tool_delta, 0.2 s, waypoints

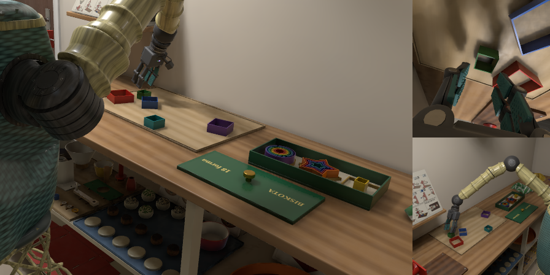R -208 450 1672, -35 90 27, -61 0 -79, 53. Base. Camera 533, 3 37 93, 100 -9 0

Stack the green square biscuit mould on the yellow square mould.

R514499528 B500500500
